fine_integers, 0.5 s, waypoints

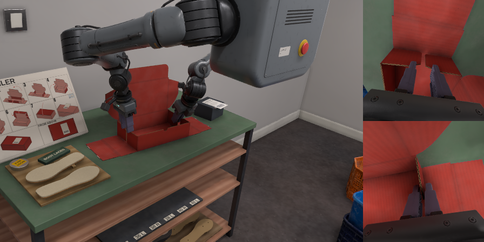R 465 -134 45, 50 -4 -86, -8 -100 0, 12. L 470 130 74, 0 -18 -98, 100 -7 1, 31. Base. Camera -555 872 707, 63 -65 -42, -68 -73 9
46524,-13393,4521,30123,-1157,8180,1215,47030,12955,7444,22007,20469,-1820,3073,0,0,0

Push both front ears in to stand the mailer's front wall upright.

46233,-13488,4288,30150,-1152,8062,4390,46540,13026,6398,22106,20586,-1948,3265,2,-11,-1
